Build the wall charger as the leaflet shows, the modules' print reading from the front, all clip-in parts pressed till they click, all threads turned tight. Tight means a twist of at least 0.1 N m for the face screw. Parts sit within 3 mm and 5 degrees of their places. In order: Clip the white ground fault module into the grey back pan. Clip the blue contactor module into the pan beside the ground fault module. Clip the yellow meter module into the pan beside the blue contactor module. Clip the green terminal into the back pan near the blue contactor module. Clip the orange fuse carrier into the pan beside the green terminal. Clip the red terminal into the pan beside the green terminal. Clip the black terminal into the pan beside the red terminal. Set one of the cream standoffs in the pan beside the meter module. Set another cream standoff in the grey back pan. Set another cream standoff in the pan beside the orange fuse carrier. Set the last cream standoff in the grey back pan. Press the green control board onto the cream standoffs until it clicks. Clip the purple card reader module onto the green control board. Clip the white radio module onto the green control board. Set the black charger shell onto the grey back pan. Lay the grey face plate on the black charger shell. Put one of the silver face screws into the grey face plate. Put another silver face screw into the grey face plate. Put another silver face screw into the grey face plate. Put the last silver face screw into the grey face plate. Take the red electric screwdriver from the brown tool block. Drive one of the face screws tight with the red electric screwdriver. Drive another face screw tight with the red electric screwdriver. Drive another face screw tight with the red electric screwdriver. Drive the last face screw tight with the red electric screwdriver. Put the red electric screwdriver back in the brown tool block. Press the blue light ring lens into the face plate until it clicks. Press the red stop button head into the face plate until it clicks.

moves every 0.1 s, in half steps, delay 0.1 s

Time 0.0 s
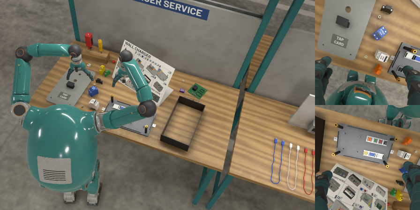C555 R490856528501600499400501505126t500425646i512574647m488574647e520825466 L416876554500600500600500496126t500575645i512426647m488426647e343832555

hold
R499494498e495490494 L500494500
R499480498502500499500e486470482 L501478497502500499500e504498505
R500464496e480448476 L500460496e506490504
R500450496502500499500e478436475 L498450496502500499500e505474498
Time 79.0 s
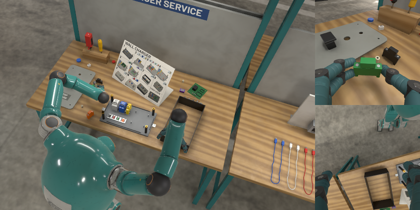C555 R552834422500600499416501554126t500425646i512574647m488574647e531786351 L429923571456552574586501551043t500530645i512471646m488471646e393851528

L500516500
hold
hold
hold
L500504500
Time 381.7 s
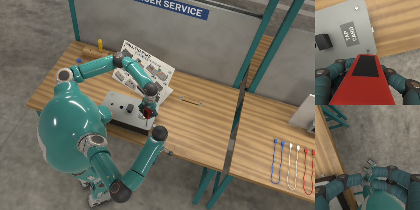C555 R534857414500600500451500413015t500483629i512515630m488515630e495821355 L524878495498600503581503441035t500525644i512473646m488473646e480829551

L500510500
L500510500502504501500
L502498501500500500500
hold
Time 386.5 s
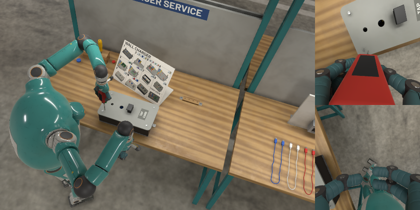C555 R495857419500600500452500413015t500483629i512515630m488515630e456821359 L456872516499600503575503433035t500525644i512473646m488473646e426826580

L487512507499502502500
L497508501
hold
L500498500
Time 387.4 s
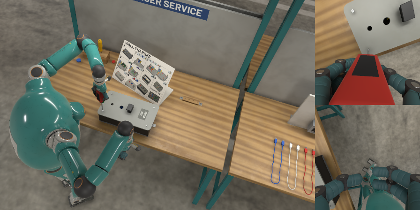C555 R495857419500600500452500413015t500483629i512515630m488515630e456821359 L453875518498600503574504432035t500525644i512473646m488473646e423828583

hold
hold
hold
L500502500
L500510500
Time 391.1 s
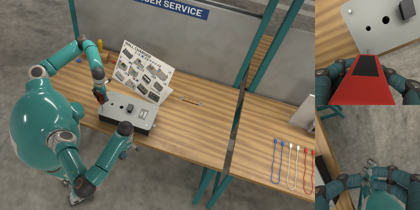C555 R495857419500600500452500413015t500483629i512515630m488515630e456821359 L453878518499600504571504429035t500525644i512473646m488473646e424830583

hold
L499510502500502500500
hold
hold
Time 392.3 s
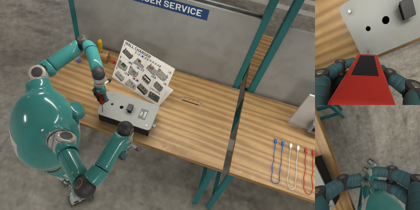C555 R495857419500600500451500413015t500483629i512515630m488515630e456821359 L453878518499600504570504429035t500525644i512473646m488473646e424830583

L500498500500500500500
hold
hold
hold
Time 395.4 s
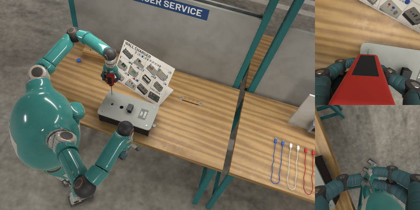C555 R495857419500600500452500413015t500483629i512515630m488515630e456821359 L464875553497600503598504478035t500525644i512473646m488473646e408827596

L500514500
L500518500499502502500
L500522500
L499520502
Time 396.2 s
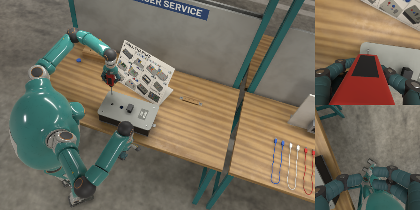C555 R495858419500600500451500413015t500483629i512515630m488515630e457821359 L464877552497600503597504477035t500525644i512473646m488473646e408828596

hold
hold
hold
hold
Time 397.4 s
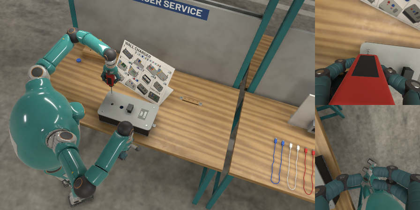C555 R495857419500600500451500413015t500483629i512515630m488515630e456821359 L464877552497600502597504476035t500525644i512473646m488473646e408828596

hold
hold
hold
L499510502500502500500
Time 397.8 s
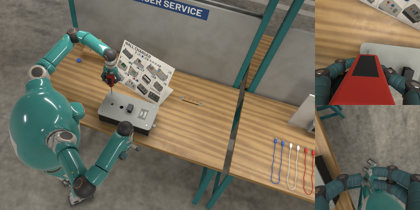C555 R495857419500600500452500413015t500483629i512515630m488515630e456821359 L464877552497600503597504475035t500525644i512473646m488473646e408828596

hold
L499512502
hold
hold
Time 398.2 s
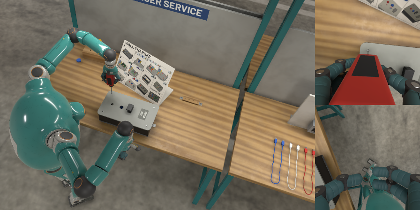C555 R495857419500600500452500413015t500483629i512515630m488515630e456821359 L464877552497600503597503474035t500525644i512473646m488473646e408828596

hold
hold
hold
L499510502499502502500
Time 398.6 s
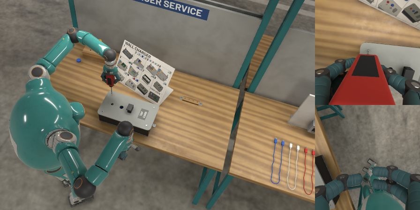C555 R495857419500600500451500413015t500483629i512515630m488515630e456821359 L464877552497600503597503474035t500525644i512473646m488473646e408828596

hold
L499512502
hold
hold
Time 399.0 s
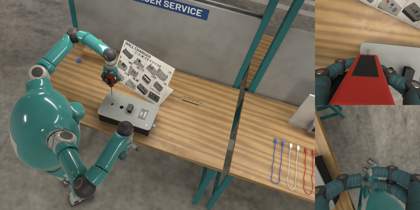C555 R495857419500600500452500413015t500483629i512515630m488515630e456821359 L464878552497600502596503473035t500525644i512473646m488473646e408828596

L500512500502502501500
hold
hold
hold
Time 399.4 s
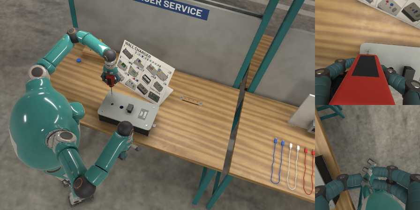C555 R495857419500600500451500413015t500483629i512515630m488515630e456821359 L464878552497600503596504473035t500525644i512473646m488473646e408829596

L499510502499502502500
hold
hold
L499512502
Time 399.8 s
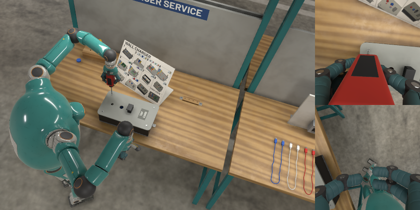C555 R495857419500600500452500413015t500483629i512515630m488515630e456821359 L464878552497600503596504473035t500525644i512473646m488473646e408829596

L500498500500500500500
hold
hold
hold
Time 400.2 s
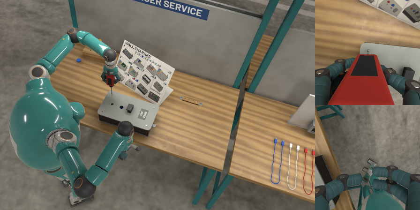C555 R495858419500600500451500413015t500483629i512515630m488515630e456821359 L464878553497600503597504475035t500525644i512473646m488473646e408829596

hold
L500500500500496500500
L500496500500486500500
L500482500500488500500
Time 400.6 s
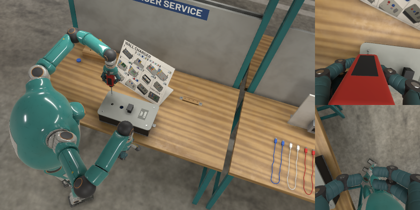C555 R495857419500600500451500413015t500483629i512515630m488515630e456821359 L464878552497600503597504477035t500525644i512473646m488473646e408828596

L497464505500494500500
L479456528500490500500
L458462553500482500500
L443478572500474500500
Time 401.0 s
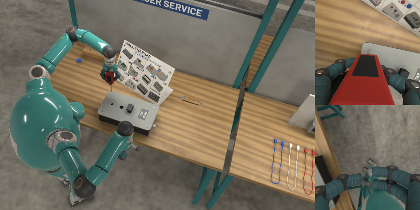C555 R495857418500600500451500413015t500483629i512515630m488515630e456821359 L463872555497600502599503486035t500525644i512473646m488473646e405826597

L437496580499470502500
L434506581499466502500
L434508581502464501500
L436506582502462501500
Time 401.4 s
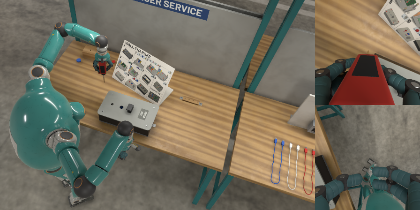C555 R495857419500600500452500413015t500483629i512515630m488515630e456821359 L449870572496600501600503508035t500525644i512473646m488473646e386825605

L436506582499460502500
L438508583499458502500e411494504
L443506586500458500500
L450506589502458501500
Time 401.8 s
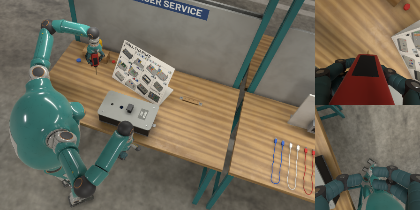C555 R495857419500600500452500413015t500483629i512515630m488515630e456821359 L434871590496600500592504538035t500525644i512473646m488473646e366825608

L456508595502456501500
L466506597500456500500
L472506600500456500500
L478508601502458501500
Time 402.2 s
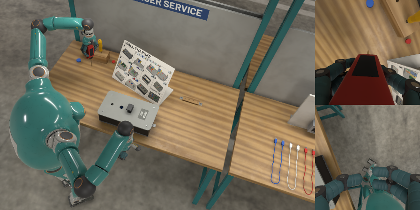C555 R495857419500600500452500413015t500483629i512515630m488515630e456821359 L424873610496600499575504566035t500525644i512473646m488473646e353826607

L481506603502460501500
L481506603500462500500
L481506603500464500500
L483506604502468501500
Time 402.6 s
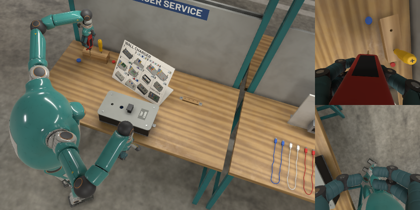C555 R495857419500600500451500413015t500483629i512515630m488515630e456821359 L419875633497600497551504586035t500525644i512473646m488473646e353827607

L483508599502472501500
L487510588502478501500e542508506
L488514572503484499500e538508506
L493518544503492499500e523508503
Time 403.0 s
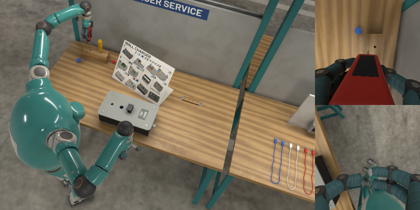C555 R495857419500600500451500413015t500483629i512515630m488515630e456821359 L415877654497600496531505595035t500525644i512473646m488473646e361830609

L498518517
L501512503
hold
L503498499
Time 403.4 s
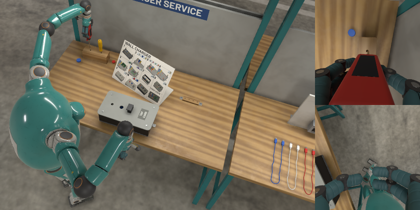C555 R495857419500600500452500413015t500483629i512515630m488515630e456821359 L413881660497600497527504596035t500525644i512473646m488473646e364831609

hold
hold
hold
L501510494
L501522489
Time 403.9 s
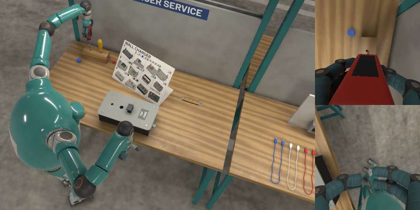C555 R495857419500600500452500413015t500483629i512515630m488515630e456821359 L414881660497600497527504596035t500525644i512473646m488473646e364831609

L500532491498498499500
L500536496
L500538500
L500538500
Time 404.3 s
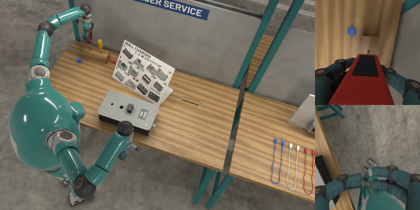C555 R495857419500600500452500413015t500483629i512515630m488515630e456821359 L414888659498600497527504596035t500525644i512473646m488473646e362833609

L501538498
L501538498
L498532499
L498524499
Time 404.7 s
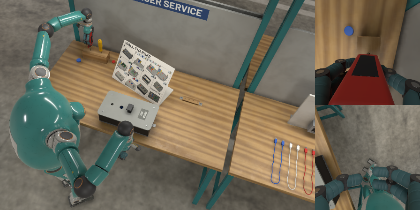C555 R495857419500600500452500413015t500483629i512515630m488515630e456821359 L414897659498600497527504596035t500525644i512473646m488473646e361836610

L500512500
L501502498
hold
hold
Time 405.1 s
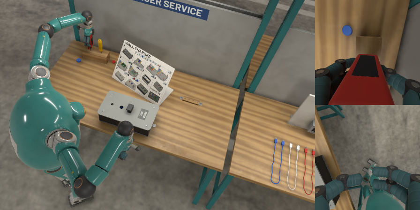C555 R495857419500600500451500413015t500483629i512515630m488515630e456821359 L414900659498600497527504596035t500525644i512473646m488473646e361837610

L499500502t500466484i500529490m500527490
L501496503t500488496i500510498m500510498
L501480503t500501500i500499500m500499500
L499456502t500502500i500498500m500498500
L499426502501500498500t500503500i500497500m500497500
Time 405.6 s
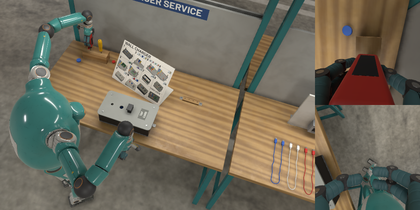C555 R495858419500600500452500413015t500483629i512515630m488515630e456821359 L414899659497600496527504596038t500526645i512472647m488472647e362837610

L500404500t500503500i500497500m500497500
L498396495t500509501i500493500m500493500
L492402489i500495500m500494500
L463432472m500496500
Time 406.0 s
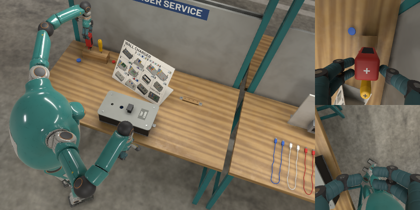C555 R495857419500600500452500413015t500483629i512515630m488515630e456821359 L414880659499600497527504596046t500531645i512468647m488468647e362831609

L433470455500498500500
L415510455500494500500
L418542463500492500500i500499500
L444574474500490500500
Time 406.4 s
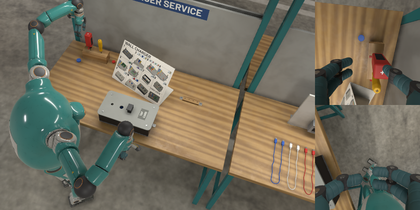C555 R495857419500600500452500413015t500483629i512515630m488515630e456821359 L402872651498600498525503597055t500537646i512465647m488464647e346827606

L471596486499488497500
L488606494499486497500
L496606498501486498500
L499608497501488498500
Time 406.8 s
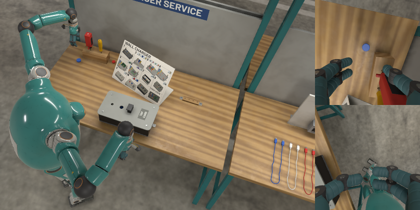C555 R495858419500600500451500413015t500483629i512515630m488515630e456821359 L393891647499600498516502599056t500537646i512464647m488464647e336826602

L501606498501490498500
L501598498503490499500
L501582498503492499500
L499558497
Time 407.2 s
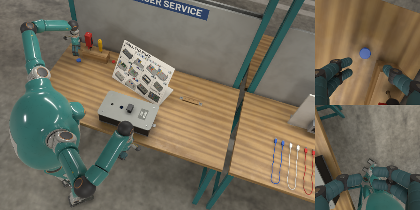C555 R495857419500600500452500413015t500483629i512515630m488515630e456821359 L393914647500600499507501600056t500537646i512464647m488464647e338830604

L499536497
L500516500
hold
hold
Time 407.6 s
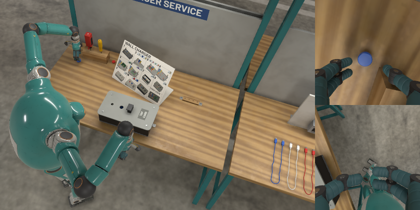C555 R495857419500600500451500413015t500483629i512515630m488515630e456821359 L393923647500600500506500600056t500537646i512464647m488464647e340833605

hold
L496516496t500495500i500505500m500505500
L493534492
L495538493499498502500t500495500i500505500m500505500
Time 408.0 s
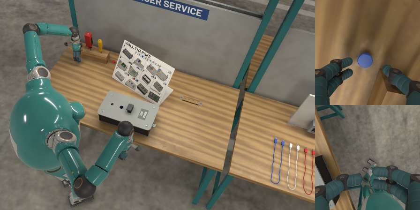C555 R495857419500600500452500413015t500483629i512515630m488515630e456821359 L393926646500600500506500600052t500535646i512466647m488466647e340833605

L499530497t500490498i500508499m500508499
L500516500500500500500t500498500i500501500m500501500
Li500501500
Li500498500m500498500
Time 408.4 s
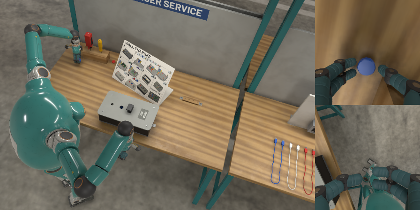C555 R495857419500600500452500413015t500483629i512515630m488515630e456821359 L392931646500600500505500600040t500528645i512471647m488472646e342835606

Lt500502500
Lt500496500i500504500m500504500
Lt500488500i500512500m500512500
hold
Lt500495500i500504500m500505500
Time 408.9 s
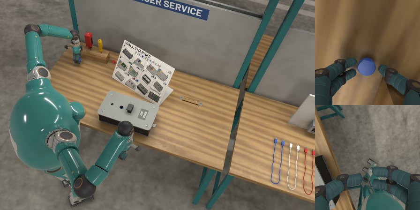C555 R495857419500600500451500413015t500483629i512515630m488515630e456821359 L392931645500600500505500600036t500527646i512474647m488474647e341835606

Lt500497498i500502499m500502499
Lt500491496i500506497m500505497
Lt500487495i500509497m500509497
Lt500488496i500509497
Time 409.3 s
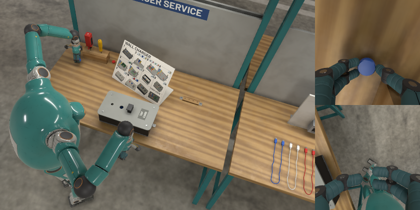C555 R495857419500600500451500413015t500483629i512515630m488515630e456821359 L392931645500600500505500600027t500522645i512478647m488478646e341835606

L500498500t500488496i500510497m500509498
L501484498
L502466492500502500500
L505454464500508500500
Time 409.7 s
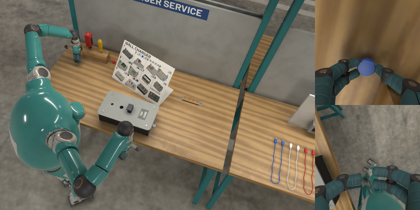C555 R495857419500600500452500413015t500483629i512515630m488515630e456821359 L392930645500600500505500600026t500521645i512478646m488479646e341834606

L509452433500514500500
L512460414500518500500
L515474404500520500500
L521480401500522500500
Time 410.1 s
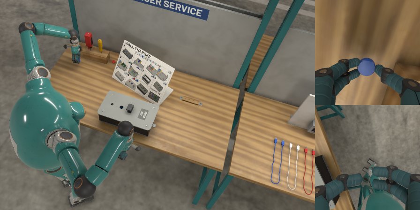C555 R495857419500600500451500413015t500483629i512515630m488515630e456821359 L394920633500600500515500599026t500521645i512478646m488479646e335828602

L525482403498524499500
L534482407498526499500
L546480414500526500500
L560482421499524502500
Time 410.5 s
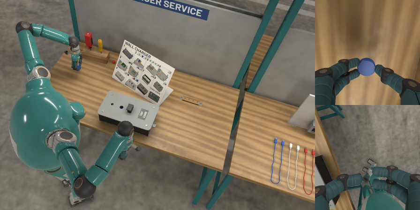C555 R495857419500600500451500413015t500483629i512515630m488515630e456821359 L400916611500600500533500595026t500521645i512478646m488479646e333826601

L568482427497524501500
L576482435498524499500
L577482441500520500500e581526526
L571484449500516500500
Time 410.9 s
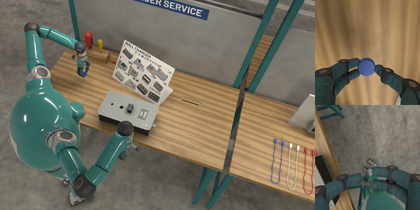C555 R495857419500600500452500413015t500483629i512515630m488515630e457821359 L415912595500600500550500587026t500521645i512478646m488479646e345832607

L560486457500512500500
L542492470498508499500
L525496481
L512498490
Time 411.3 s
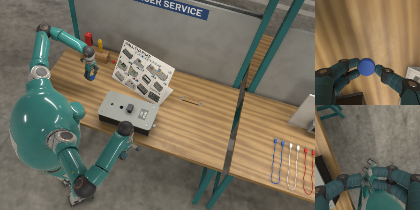C555 R495857419500600500452500413015t500483629i512515630m488515630e456821359 L429909586500600500558500582026t500521645i512478646m488479646e360836610

L504498497500500500500
hold
hold
B501500500
B510499500
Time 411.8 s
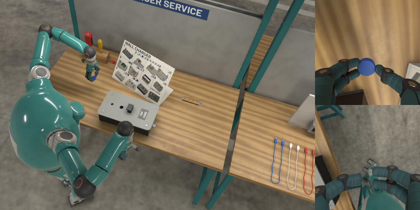C555 R495857419500600500452500413015t500483629i512515630m488515630e456821359 L430909585500600500558500581026t500521645i512478646m488479646e362837610

B524497500
B534495499
B535495499
L504502500 B525497499
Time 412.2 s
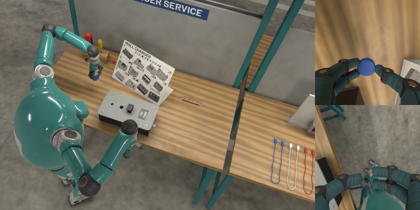C555 R503857421501600500451500413015t500483629i512515630m488515630e464821362 L438908587500600500558500581026t500521645i512478646m488479646e370836613

hold
hold
hold
hold
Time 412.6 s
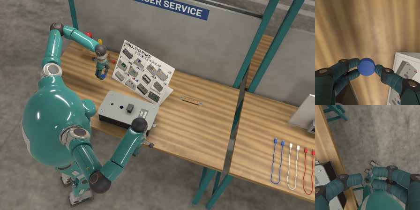C555 R510857424500600500451500413015t500483629i512515630m488515630e471821364 L445909590500600500558500581026t500521645i512478646m488479646e377837615

hold
hold
hold
hold
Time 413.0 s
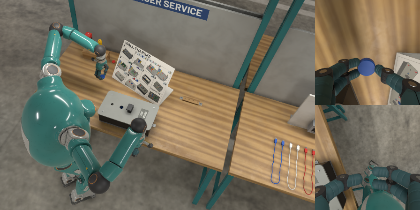C555 R510858424500600500451500413015t500483629i512515630m488515630e470821364 L445909590500600500558500581026t500521645i512478646m488479646e376837615

hold
hold
L502484496500502500500
L505466489500504500500
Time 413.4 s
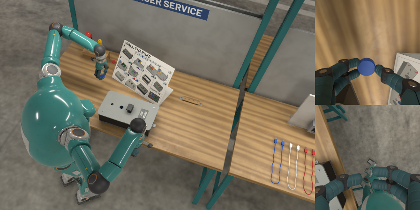C555 R509857423500600500451500413015t500483629i512515630m488515630e470821364 L445909590500600500558500581026t500521645i512478646m488479646e376837615

L519458467500508500500
L535460444500512500500
L546472427500516500500
L550486418500518500500
